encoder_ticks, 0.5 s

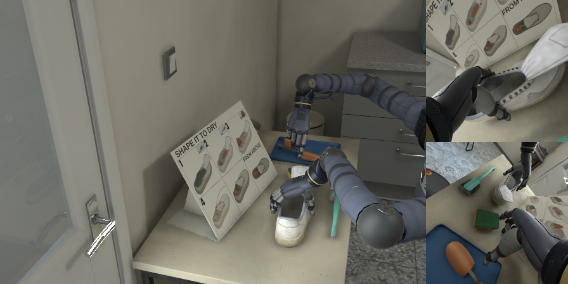R joints 98 58 -83 100 116 -78 -46, 498 -221 97, 6 -10 -99, 5 99 -10, 73, tips 15 -13 123, 15 105 123, 6 45 81, -10 41 66, -22 40 59. L joints 106 42 -99 121 65 -73 76, 507 102 56, 0 -2 -100, -99 14 0, 96, tips 15 8 124, 21 -102 125, 4 -102 126, -13 -103 122, -28 -101 104. Torso joints 503. Camera 485 1271 905, 19 -86 -47, -98 -20 -4
3162,2711,1102,3182,3369,1164,1523,73,15,-13,123,15,105,123,6,45,81,-10,41,66,-22,40,59,3250,2530,924,3422,2791,1217,2912,96,15,8,124,21,-102,125,4,-102,126,-13,-103,122,-28,-101,104,503

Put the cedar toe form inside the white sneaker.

3167,2715,1100,3189,3358,1170,1544,57,15,-3,124,15,88,125,6,44,75,-10,41,65,-21,40,59,3275,2528,918,3419,2814,1219,2908,96,15,9,124,21,-102,125,4,-102,126,-13,-102,122,-28,-102,104,503
